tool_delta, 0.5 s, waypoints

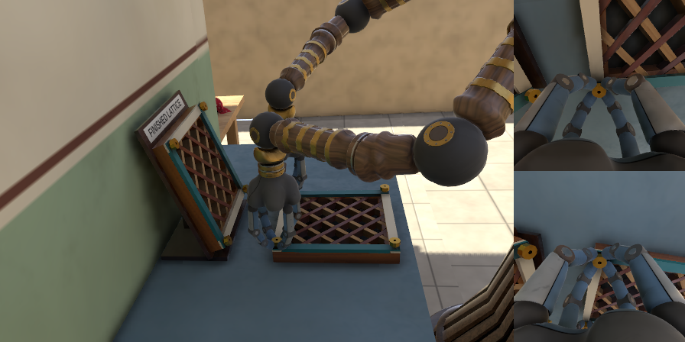R 30 653 1283, 0 100 0, 73 0 -69, 19, tips 0 -19 180, 20 -1 179, 1 20 179, -19 1 178. L -10 654 1009, 0 100 0, 85 0 52, 19, tips 0 18 179, 19 -1 178, 0 -20 178, -19 -1 179. Base. Camera 713, -4 42 91, 100 9 0

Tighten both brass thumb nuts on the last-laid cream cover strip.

R501500500500500613485t500511494i486502492m497483491r513497493 L500499499500500613485t500489494i487502493m501512493r516501492 B500500500
